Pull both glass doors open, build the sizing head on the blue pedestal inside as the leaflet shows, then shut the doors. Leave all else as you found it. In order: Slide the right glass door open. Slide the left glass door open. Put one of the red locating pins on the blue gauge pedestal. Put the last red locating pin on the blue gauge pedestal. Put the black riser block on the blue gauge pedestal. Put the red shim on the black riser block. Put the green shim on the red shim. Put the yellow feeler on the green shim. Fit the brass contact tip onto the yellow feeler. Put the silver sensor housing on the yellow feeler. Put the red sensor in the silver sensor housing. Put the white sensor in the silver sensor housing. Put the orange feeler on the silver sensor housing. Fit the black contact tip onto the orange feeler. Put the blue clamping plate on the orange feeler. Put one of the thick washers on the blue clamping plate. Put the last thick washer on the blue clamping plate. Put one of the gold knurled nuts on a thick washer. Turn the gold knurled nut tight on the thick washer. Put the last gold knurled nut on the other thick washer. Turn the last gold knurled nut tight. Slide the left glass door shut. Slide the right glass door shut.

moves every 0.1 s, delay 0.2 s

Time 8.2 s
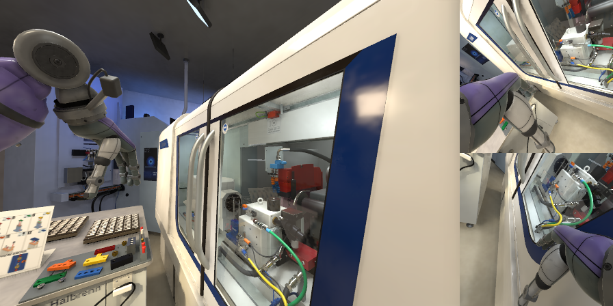C499 R533621314500600500501500600096t515488623i521606624m504606625r487607622e554626242 L442515328500600500500500400096t515512623i521394624m504394625r487393622e399520272 E500499

hold
R500495500501500500500e499496500 L500495498501500500500
R500485501e497488499 L500484495e503490498
R500475501502500500500e495477498 L500474494502500500500e506482495
R500474501e496473495 L500473496e507477491
R500481500e497475491 L500482501e506479489
R500493499498500500500e497483492 L500494506498500500500e506488494
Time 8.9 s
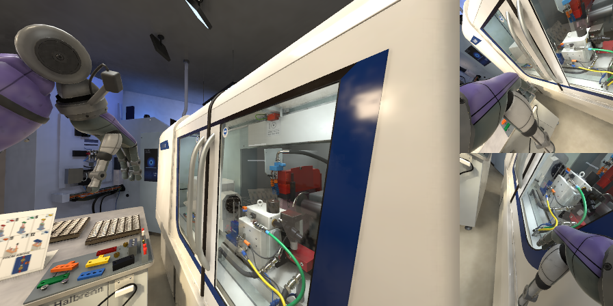C499 R533619320500600503501497600096t515488623i521606624m504606625r487607622e552625248 L442512331500600502500502400096t515512623i521394624m504394625r487393622e401520276 E500499

R500502498497500500500e498493494 L500504508498500500500
R500507498 L500508507498500500500
hold
hold
hold
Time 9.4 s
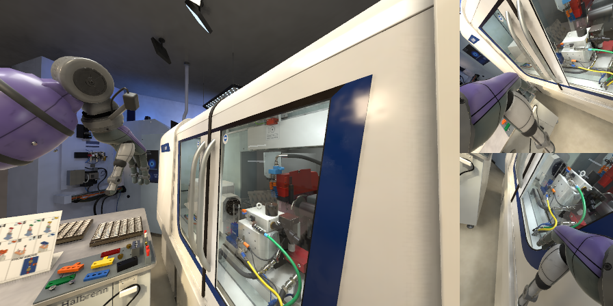C499 R533622324500600499501501600096t515488623i521606624m504606625r487607622e551625250 L442516338500600500500500400096t515512623i521394624m504394625r487393622e403521279 E500499

E502505
E512526
E526558
E540589
E547606
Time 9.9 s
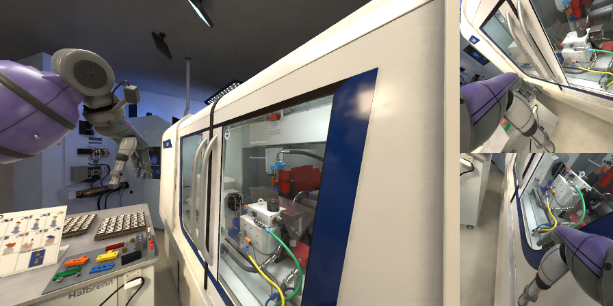C503 R536620323500600500504500600096t515488623i521606624m504606625r487607622e552623248 L446514340500600500496500400096t515512623i521394624m504394625r487393622e405519283 E503503

E545602
E534577
hold
hold
hold
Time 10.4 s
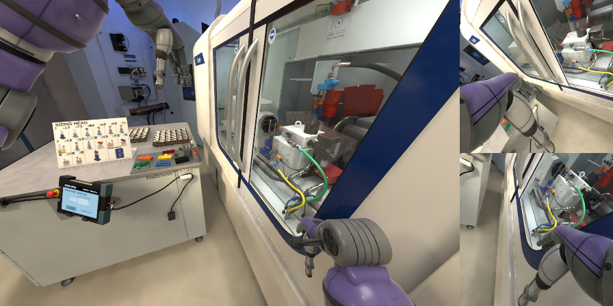C530 R555608314500600500524500597096t515488623i521606624m504606625r487607622e556611237 L471502349500600500476500403096t515512623i521394624m504394625r487393622e418508301 E514530

hold
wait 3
B501501502
B504504509
B509508520
B513512532
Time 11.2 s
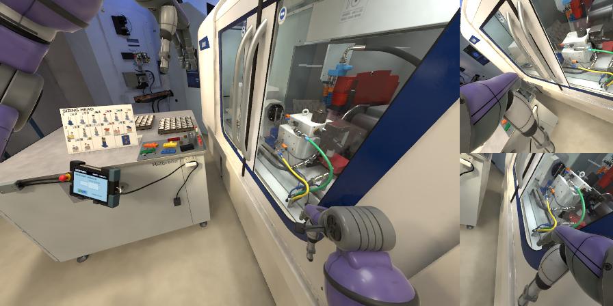C531 R556608313500600500525500597096t515488623i521606624m504606625r487607622e555611237 L472502349500600500475500403096t515512623i521394624m504394625r487393622e418507302 E515531

B518516542
B522520551
B525524559
B528527567
B530530575
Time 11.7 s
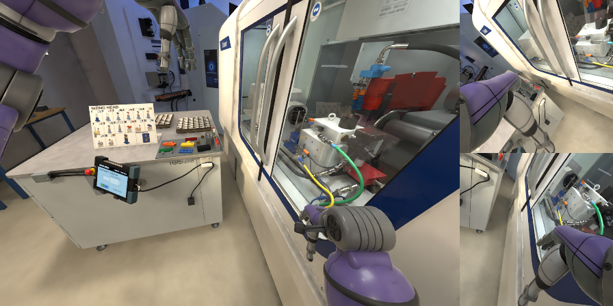C531 R556608313500600500525500597096t515488623i521606624m504606625r487607622e554611240 L472502349500600500475500403096t515512623i521394624m504394625r487393622e416507302 E515531

B532532578
B533533581
B534534585
B534534584
B534534582
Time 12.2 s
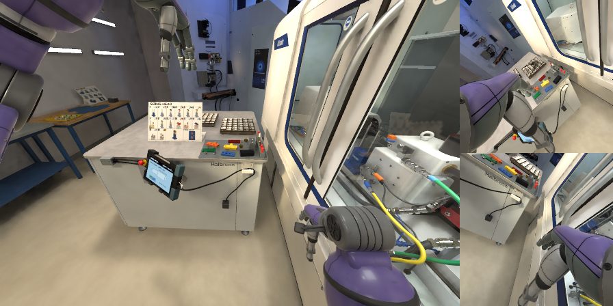C531 R556608313500600500525500597096t515488623i521606624m504606625r487607622e554611240 L472502349500600500475500403096t515512623i521394624m504394625r487393622e415507302 E515531

B533533580
B530531575
B528528570
B526525564
B524522558
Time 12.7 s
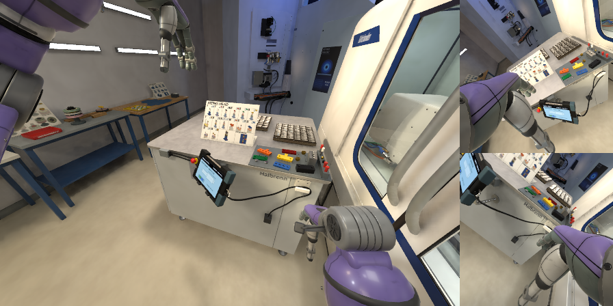C531 R556608313500600499526501597096t515488623i521606624m504606625r487607622e555610239 L472502349500600500475500403096t515512623i521394624m504394625r487393622e416507301 E515531

B521519549
B517515539
B512511528
B507507516
B503503505
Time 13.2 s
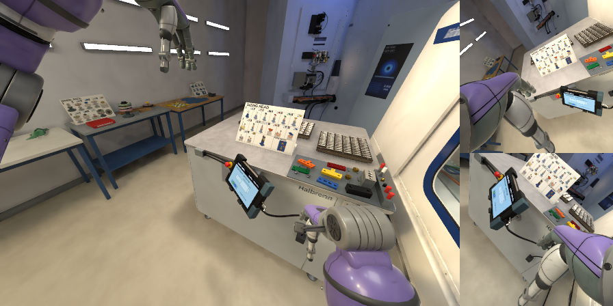C531 R556608313500600499526501597096t515488623i521606624m504606625r487607622e556610237 L472502349500600500475500403096t515512623i521394624m504394625r487393622e418507301 E515531

B506504492
B513508479
B523515465
B532520453
B539524443
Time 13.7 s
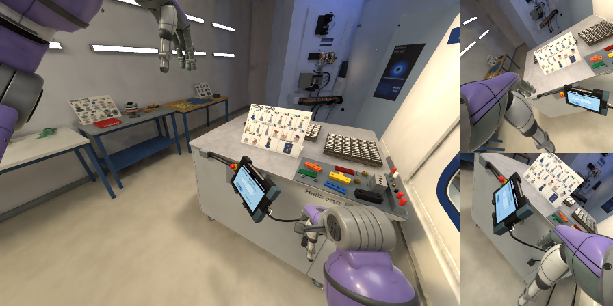C531 R556607314500600500526500597096t515488623i521606624m504606625r487607622e555611239 L472501349500600500475501403096t515512623i521394624m504394625r487393622e419507306 E515531

B545528433
B549530427
B552532422
B555532419
B554532419
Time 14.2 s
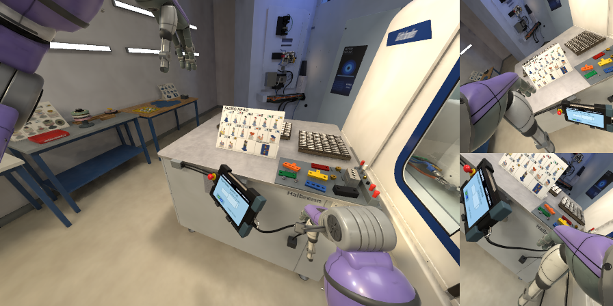C531 R556608313500600500526500597096t515488623i521606624m504606625r487607622e555611238 L472502349500600500475500403096t515512623i521394624m504394625r487393622e420507308 E515531

B552530424
B549529427
B544527433
B538524442
B531520454
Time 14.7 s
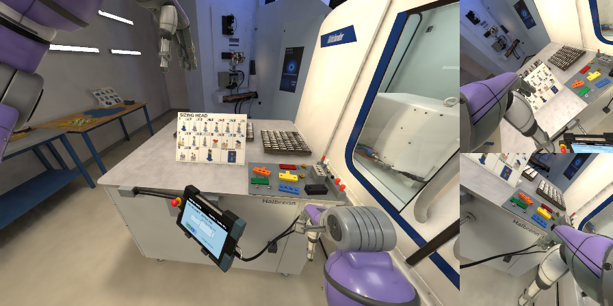C531 R556608313500600500526500597096t515488623i521606624m504606625r487607622e555611237 L472502349500600500475500403096t515512623i521394624m504394625r487393622e420507306 E515531

B522514467
B512508480
hold
hold
hold
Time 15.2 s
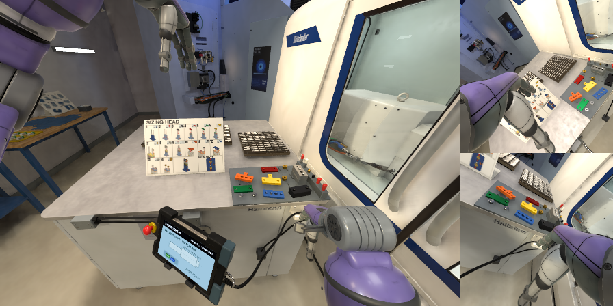C531 R556608313500600500525500597096t515488623i521606624m504606625r487607622e556611236 L472502349500600500475500403096t515512623i521394624m504394625r487393622e419507301 E515531

hold
hold
hold
hold
hold
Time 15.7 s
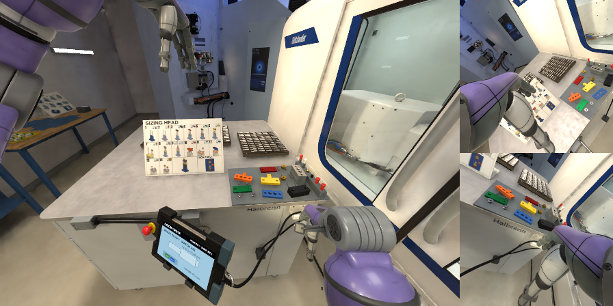C531 R556608313500600500526500597096t515488623i521606624m504606625r487607622e556611236 L472502349500600500475500403096t515512623i521394624m504394625r487393622e419507302 E515531

hold
hold
R508496504502505500500t500504501i500497501m500496500r500496500e509498502
R517491509505510501500t500509501i500491501m500491500r500491500e518496504
R525487514507513501500t500511501i500489501m500488500r500488500e526493506
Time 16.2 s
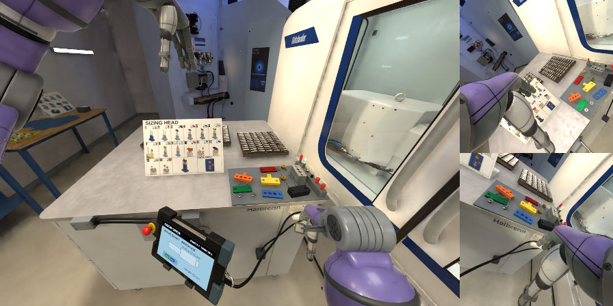C531 R556608313500600500526500597096t515488623i521606624m504606625r487607622e556611236 L472502349500600500475500403096t515512623i521394624m504394625r487393622e419507302 E515531

R530485516508516501500t500513500i500488500m500488500r500488500e530491507
R533483517509517501500m500493500r500494500e528490508
R534483517509517501500t500509501m500497500r500495500e517492509
R534483516509518501500t500503500m500498500r500498500e508494510
R532484514509518501500t500504500i500498500m500499500r500496500
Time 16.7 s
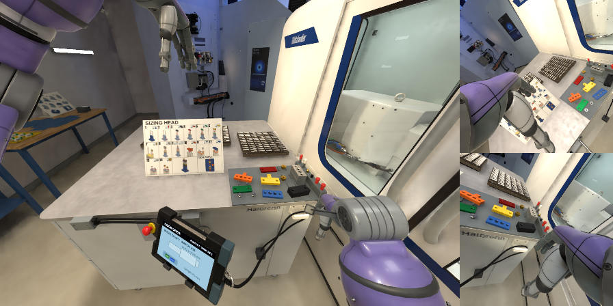C531 R570600321500599513550489586071t515504624i521590625m504591625r488592622e569606241 L472502349500600500475500403096t515512623i521394624m504394625r487393622e419507302 E515531

R531485512509518501500t500514499i500492500m500496500
R530486510509517500500t500499500i500498500m500498500e506495507
R529487507509517500500t500496500i500499500m500497500e507495505
R529488506509517501500i500502500e505496505
R526489503509517501500e505496504
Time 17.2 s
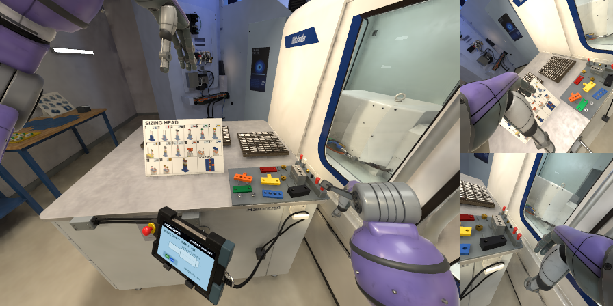C531 R587592328505596528574478563060t515512625i521585625m504588625r488588622e572603245 L472502349500600500475500403096t515512623i521394624m504394625r487393622e419507302 E515531

R524490502509518501500e505497504
R523490500509518500500
R523492498508518501500
R521492496508517501500
R520493494509517501500
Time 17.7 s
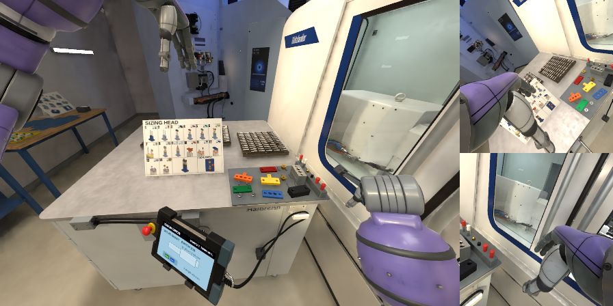C531 R600586330513591540590472533065t515507624i521586625m504587625r488588622e573602247 L472502349500600500475500403096t515512623i521394624m504394625r487393622e419507302 E515531

R521494492509517500500
R522494490508518500500e504498499
R523494490509518501500e506497501
R523494491509517501500e504497502
R523497492508517501500e505497503
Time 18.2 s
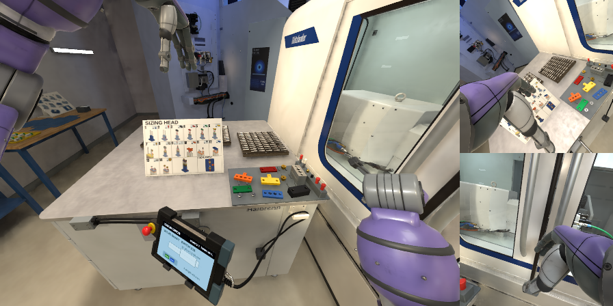C531 R612583326526584548596471500065t515507624i521586625m504587625r488588622e573601248 L472502349500600500475500403096t515512623i521394624m504394625r487393622e419507302 E515531

R523495493509518501500e505495505
R522497493508518501500
R523496494508517501500
R523497494509517501500
R523498495509518501500
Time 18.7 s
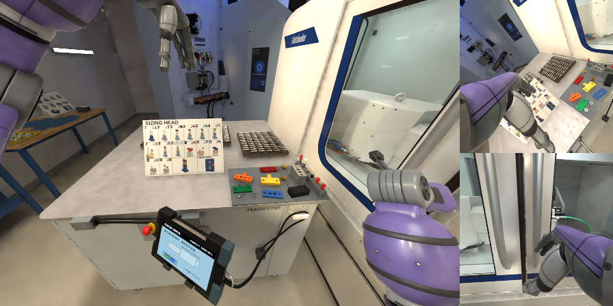C531 R624580323539577550591476466065t515507624i521586625m504587625r488588622e574599251 L472502349500600500475500403096t515512623i521394624m504394625r487393622e419507302 E515531

R523498496509518501500
R523498497508517501500
R523498497508517501500
R524499497508518501500
R523499498508517501500
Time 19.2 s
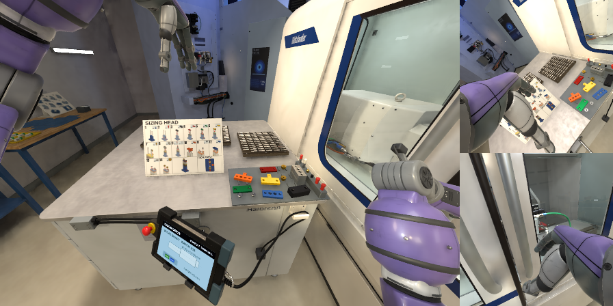C531 R637579320553571547576485437065t515507624i521586625m504587625r488588622e574595258 L472502349500600500475500403096t515512623i521394624m504394625r487393622e419507302 E515531

R524500499508517501500e508485513
R527502502508516500500
R532506505507515500500
R535511512505509501500
R535513517
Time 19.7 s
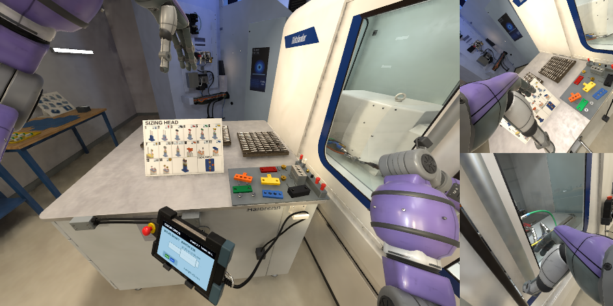C531 R651579320565565539554497416065t515507624i521586625m504587625r488588622e577587265 L472502349500600500475500403096t515512623i521394624m504394625r487393622e419507302 E515531

R531514516
R523511513
R513506507
hold
hold
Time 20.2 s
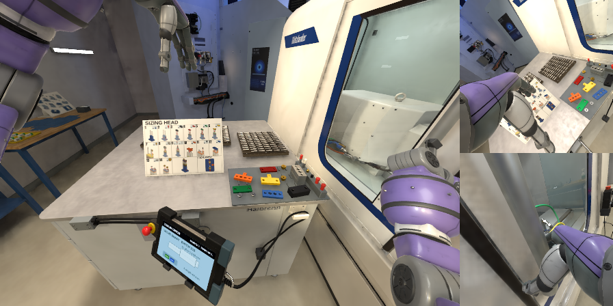C531 R666585327567564538549500413065t515507624i521586625m504587625r488588622e583577270 L472502349500600500475500403096t515512623i521394624m504394625r487393622e419507302 E515531

hold
Rt500503500i500497500m500497500r500497500
Rt500508500i500492500m500492500r500492500
Rt500512500i500488500m500488500r500488500
Rt500511500i500488500m500488500r500488500
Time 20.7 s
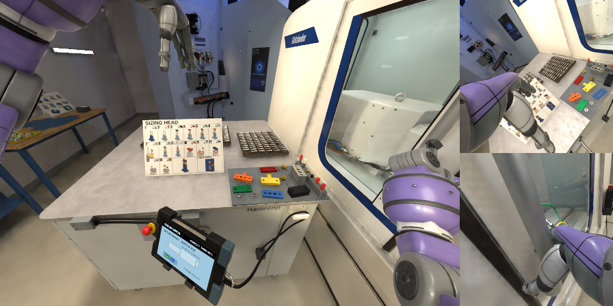C531 R666585327566564538549500413059t515510625i521583625m504584625r488584622e583577270 L472502349500600500475500403096t515512623i521394624m504394625r487393622e419507302 E515531

Rt500510500i500490500m500489500r500489500
Rt500502500m500495500r500495500
Rt500503500m500497500r500497500
Rt500500499r500499500
Rt500506499i500496499m500498499
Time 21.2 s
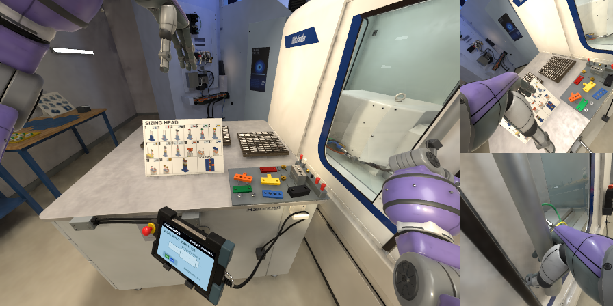C531 R666585327566564538549500413032t515522624i521569625m504569625r488570622e583577270 L472502349500600500475500403096t515512623i521394624m504394625r487393622e419507302 E515531

Rt500502500i500499500m500499500
R501500498t500502500i500498500m500499500
R502500485500501500500t500506499i500497500m500498500
R503500469500502500500t500500501i500501500m500501500
R504500454500503500500t500499500m500501500
R506500442499504500500t498503500
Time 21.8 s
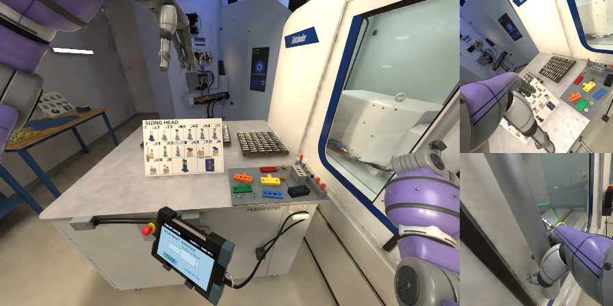C531 R666585322567564538549500413030t517521625i521566625m504568625r488570622e583581266 L472502349500600500475500403096t515512623i521394624m504394625r487393622e419507302 E515531

R508499429500505499500t495517499
R511498421501505499500t495531499e508530455
R514498418501505500500t494541499
R515498419501505501500t494548497
R514500424501505501500t497551494
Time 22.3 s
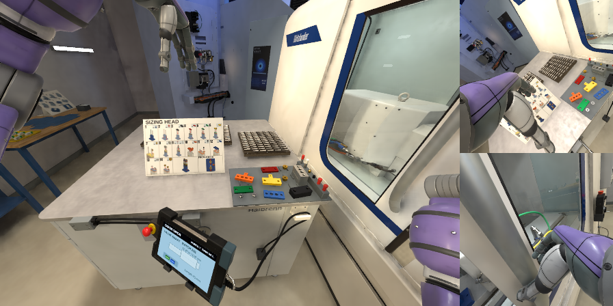C531 R668585295569564533544499410057t516496624i521568625m504569625r488570622e585594249 L472502349501600500475500403096t515512623i521394624m504394625r487393622e420507301 E515531

R513502430500505500500t502551492
R512502434500505500500t504543491e503513460
R510501434500505500500e503511461
R508499434500504500500t503515495e501509463
R506499436500504500500t502507498e498508466
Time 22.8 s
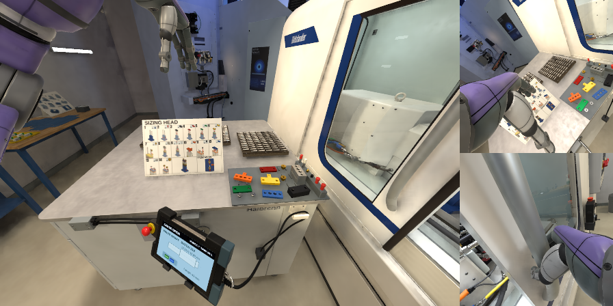C531 R671585262571564528537500407012t513542620i521568625m504569625r488570622e585602231 L472502349500600500475500403096t515512623i521394624m504394625r487393622e419507301 E515531

R506498437500504500500t502502500e497506467
R506498437500504500500t501500500e496505468
R506499435500505500500t501500500e495504469
R506499434500505500500t501502500e495503470
R506499432500505500500t500507499e494502471
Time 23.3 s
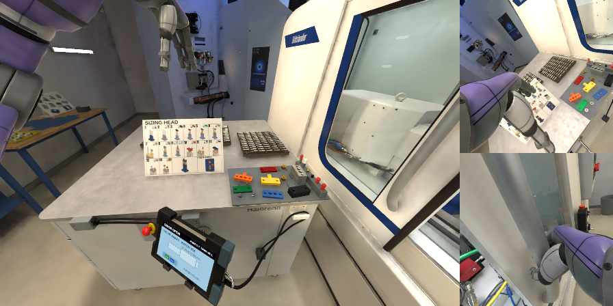C531 R674585233573564524531499405025t515529623i521568625m504569625r488570622e583605214 L472502349500600500475500403096t515512623i521394624m504394625r487393622e419507301 E515531

R506499431501504500500t500511499e494501471
R506500430501504500500e494500472
R506500430501504500500t500518498e495499473
R507500430501504500500t501519497e496497474
R507500432501504500500t501520497e498496476
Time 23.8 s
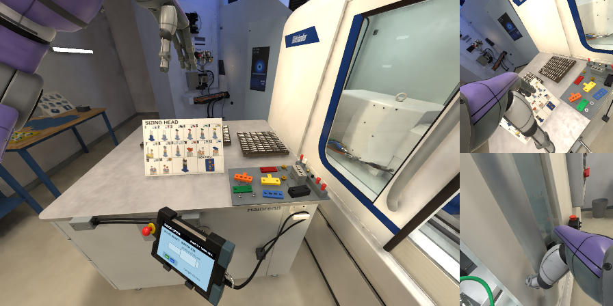C531 R677585203575564518525498403035t514518625i521568625m504569625r488570622e581606201 L472502349500600500475500403096t515512623i521394624m504394625r487393622e419507301 E515531

R506500436501504500500t502520497e499495478
R506501441501503500500t503520497e500494480
R505500450501503500500t503517497e501494483
R504500461e501495486
R503500472t503509498
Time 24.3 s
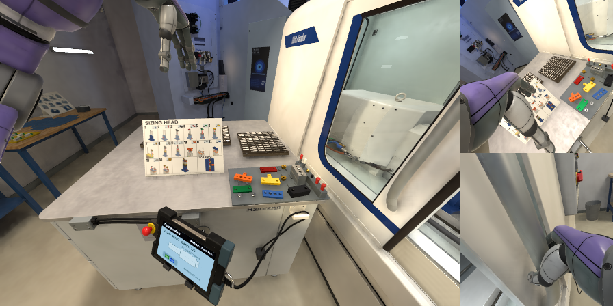C531 R679585175576564514519499402023t514531624i521568625m504569625r488570622e580604192 L472502349500600500475500403096t515512623i521394624m504394625r487393622e419507301 E515531

R501500482501501500500t502504499
R500500491t501499500
Rt500496501
Rt499494501
Rt499493501
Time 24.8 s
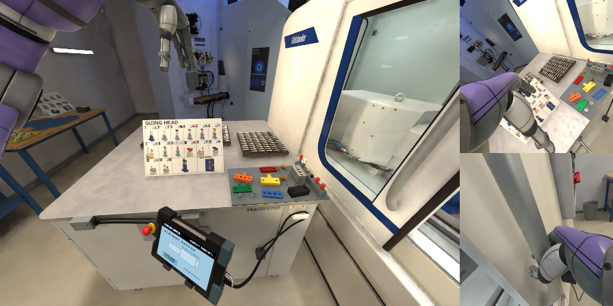C531 R680585167576564513517499402018t517536623i521568625m504569625r488570622e580603189 L472502349500600500475500403096t515512623i521394624m504394625r487393622e419507302 E515531

Rt499492501i500501500m500501500r500501500
R496499503500500501500t499487501i500507500m500507500r500506500
R489497505501501501500t499484501i500512500m500511500r500511500
R475491502i500510500
R463486498500500501500e483505494
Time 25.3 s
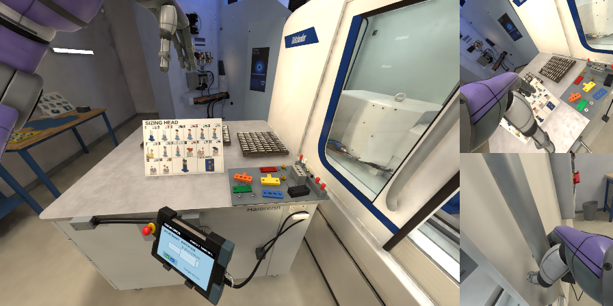C531 R678584168575564513517500401040t515520624i521575625m504575625r488575622e579603189 L472502349500600500475500403096t515512623i521394624m504394625r487393622e419507302 E515531

R462489501498496504500m500502500
R468498509497493508500
R481509519496490511500
R491515526495488513500
R496519529494487514500
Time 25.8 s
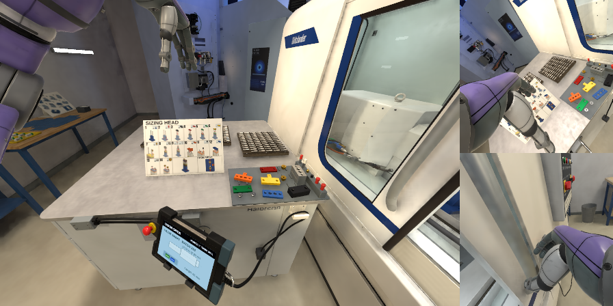C531 R662582171568571516524498403052t515513625i521580625m504580625r488581622e572605187 L472502349500600500475500403096t515512623i521394624m504394625r487393622e419507302 E515531

R497519528494488514500e502496492
R497519528494487514500
R497519528495487514500
R497518527495488513500
R497517525496490512500
